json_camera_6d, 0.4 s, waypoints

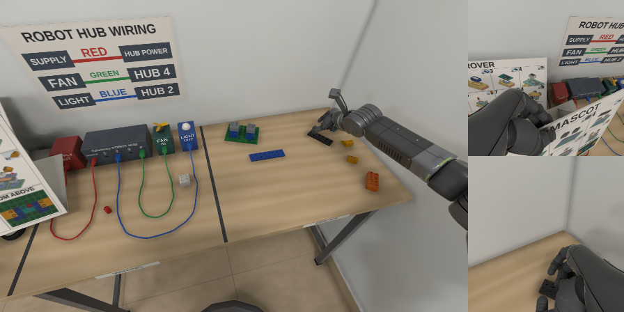R 300 -113 789, -50 29 82, 57 -60 56, 21, tips 16 22 107, 17 71 107, 6 44 73, -10 40 65, -21 39 59. L -639 -37 322, 65 53 55, 31 48 -82, 0, tips 16 -40 124, 23 -53 126, 5 -51 124, -13 -48 122, -28 -50 110. Base. Head -9 45. Camera 571, 1 -67 -74
{"right": {"position": [0.300, -0.113, 0.789], "rotation": [-0.655, -0.744, -0.134, 0.571, -0.603, 0.557], "gripper": 0.021, "thumb": [0.016, 0.022, 0.107], "index": [0.017, 0.071, 0.107], "middle": [0.006, 0.044, 0.073], "ring": [-0.010, 0.040, 0.065], "little": [-0.021, 0.039, 0.059]}, "left": {"position": [-0.639, -0.037, 0.322], "rotation": [0.698, -0.701, -0.147, 0.306, 0.478, -0.824], "gripper": 0.000, "thumb": [0.016, -0.040, 0.124], "index": [0.023, -0.053, 0.126], "middle": [0.005, -0.051, 0.124], "ring": [-0.013, -0.048, 0.122], "little": [-0.028, -0.050, 0.110]}, "base": [0.000, 0.000, 0.000], "head": [-0.158, 0.784]}

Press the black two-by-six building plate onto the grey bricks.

{"right": {"position": [0.349, -0.089, 0.810], "rotation": [-0.595, -0.799, -0.081, 0.667, -0.548, 0.505], "gripper": 0.028, "thumb": [0.016, 0.017, 0.107], "index": [0.016, 0.077, 0.108], "middle": [0.006, 0.044, 0.075], "ring": [-0.010, 0.040, 0.067], "little": [-0.020, 0.039, 0.059]}, "left": {"position": [-0.639, -0.037, 0.322], "rotation": [0.698, -0.701, -0.146, 0.305, 0.476, -0.825], "gripper": 0.000, "thumb": [0.018, -0.077, 0.103], "index": [0.018, -0.030, 0.114], "middle": [0.005, -0.042, 0.120], "ring": [-0.011, -0.041, 0.118], "little": [-0.028, -0.050, 0.110]}, "base": [0.000, 0.000, 0.000], "head": [-0.157, 0.783]}
